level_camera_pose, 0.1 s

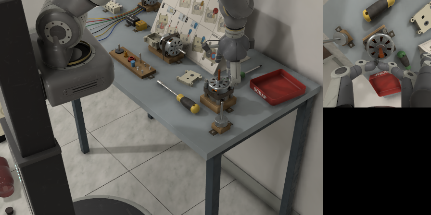R 198 944 1320, 0 100 0, -5 0 100, 3, tips 0 -15 158, 30 117 163, 0 11 160, -30 116 163. Camera 1046, -2 62 78, 100 4 0
R549736580500600500495500600003t500500500i500500500m500500500r500500500

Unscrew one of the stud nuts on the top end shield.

R549736580500600500449500586000t500506497i500497502m500492496r500498502
